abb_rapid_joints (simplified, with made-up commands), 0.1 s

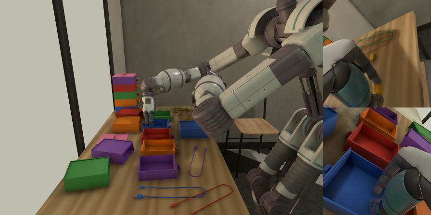R joints 66 45 -56 85 93 -66 -61, 695 -204 23, -2 0 -100, 9 100 0, 2, tips 21 41 153, 24 74 155, 9 54 93. L joints 73 8 -90 115 22 -75 42, 411 -300 76, 12 2 -99, -47 88 -4, 8, tips 16 -37 152, 25 -77 155, 9 -54 88. Torso joints 500. Base. Camera 591 970 509, 3 -95 -31, -100 -2 -3
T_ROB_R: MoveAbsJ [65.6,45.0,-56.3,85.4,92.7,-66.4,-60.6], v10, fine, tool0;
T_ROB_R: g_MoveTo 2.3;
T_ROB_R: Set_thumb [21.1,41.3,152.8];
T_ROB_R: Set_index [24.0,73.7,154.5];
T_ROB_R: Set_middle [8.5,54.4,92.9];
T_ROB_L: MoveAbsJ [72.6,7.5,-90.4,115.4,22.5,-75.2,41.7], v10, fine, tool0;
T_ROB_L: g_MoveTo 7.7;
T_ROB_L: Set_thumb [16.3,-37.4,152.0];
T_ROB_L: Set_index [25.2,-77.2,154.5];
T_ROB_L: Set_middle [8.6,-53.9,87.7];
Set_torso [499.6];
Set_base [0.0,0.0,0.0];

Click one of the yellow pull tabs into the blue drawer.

T_ROB_R: MoveAbsJ [65.6,45.0,-56.5,85.3,92.4,-66.4,-60.5], v30, fine, tool0;
T_ROB_R: g_MoveTo 2.7;
T_ROB_R: Set_thumb [20.9,41.5,153.3];
T_ROB_R: Set_index [23.6,74.2,155.0];
T_ROB_R: Set_middle [8.0,54.4,93.3];
T_ROB_L: MoveAbsJ [76.4,11.2,-88.6,115.7,29.7,-70.0,35.2], v300, fine, tool0;
T_ROB_L: g_MoveTo 0.0;
T_ROB_L: Set_thumb [28.2,-82.7,130.5];
T_ROB_L: Set_index [33.6,-31.1,129.7];
T_ROB_L: Set_middle [8.6,-53.8,83.7];
Set_torso [498.8];
